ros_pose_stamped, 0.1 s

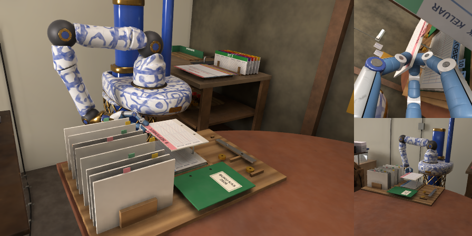R 281 -124 112, 82 56 7, 5 5 -100, 0, tips 0 -10 146, 6 5 145, -4 5 145. Base. Camera 1072 -517 524, -77 51 -39, 53 84 6
pose: {position: {x: 0.2811, y: -0.1240, z: 0.1115}, orientation: {x: -0.600, y: 0.322, z: -0.338, w: 0.650}}
gripper: {position: 0.0000}
thumb: {thumb_x: 0.0000, thumb_y: -0.0101, thumb_z: 0.1459}
index: {index_x: 0.0060, index_y: 0.0046, index_z: 0.1451}
middle: {middle_x: -0.0038, middle_y: 0.0048, middle_z: 0.1449}
base: {forward: 0.0000, left: 0.0000, turn_left: 0.000}

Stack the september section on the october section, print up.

pose: {position: {x: 0.2802, y: -0.1226, z: 0.1064}, orientation: {x: -0.598, y: 0.322, z: -0.338, w: 0.651}}
gripper: {position: 0.0255}
thumb: {thumb_x: 0.0000, thumb_y: 0.0133, thumb_z: 0.1303}
index: {index_x: -0.0203, index_y: -0.0115, index_z: 0.1218}
middle: {middle_x: 0.0216, middle_y: -0.0126, middle_z: 0.1212}
base: {forward: -0.0001, left: 0.0001, turn_left: 0.000}
